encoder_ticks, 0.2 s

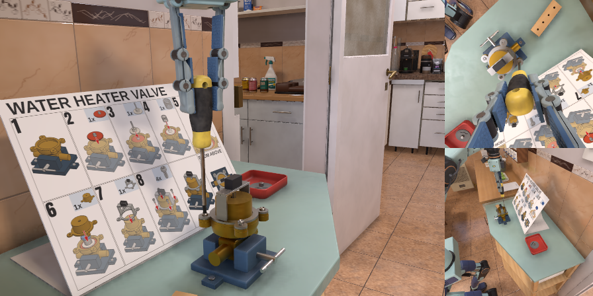R joints 3 34 55 67 -27 91 -103, 504 254 1105, 0 0 -100, 53 85 0, 31. Torso joints 285. Base. Camera 240 718 1157, 44 -87 -23, -90 -44 -3
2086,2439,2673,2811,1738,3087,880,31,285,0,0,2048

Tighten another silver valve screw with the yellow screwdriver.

2056,2425,2615,2809,1770,3079,1185,22,284,0,0,2048
